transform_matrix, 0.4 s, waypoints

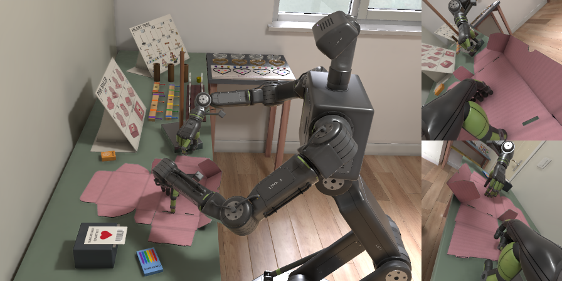R 506 -259 805, 4 14 -99, 34 93 14, 29, tips 16 17 107, 16 78 107, 6 43 74, -10 40 66, -21 39 60. L 508 55 796, 0 -1 -100, -8 100 -1, 80, tips 16 0 124, 21 -93 125, 4 -95 124, -12 -90 122, -28 -92 108. Base. Camera 263 1307 1755, 9 -87 -49, -99 -12 4
right matrix: -0.938 0.344 0.040 0.506 0.346 0.928 0.136 -0.259 0.009 0.141 -0.990 0.805; gripper: 0.029; thumb: 0.016 0.017 0.107; index: 0.016 0.078 0.107; middle: 0.006 0.043 0.074; ring: -0.010 0.040 0.066; little: -0.021 0.039 0.060
left matrix: -0.997 -0.082 0.000 0.508 -0.082 0.997 -0.013 0.055 0.001 -0.013 -1.000 0.796; gripper: 0.080; thumb: 0.016 0.000 0.124; index: 0.021 -0.093 0.125; middle: 0.004 -0.095 0.124; ring: -0.012 -0.090 0.122; little: -0.028 -0.092 0.108
base: 0.000 0.000 0.000

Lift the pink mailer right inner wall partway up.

right matrix: -0.940 0.338 0.045 0.503 0.341 0.929 0.144 -0.260 0.007 0.150 -0.989 0.777; thumb: 0.016 0.016 0.107; middle: 0.006 0.044 0.073; ring: -0.010 0.040 0.065; little: -0.021 0.039 0.059
left matrix: -0.997 -0.078 -0.009 0.507 -0.078 0.997 -0.003 0.056 0.009 -0.002 -1.000 0.791; thumb: 0.015 0.000 0.124; middle: 0.004 -0.097 0.125
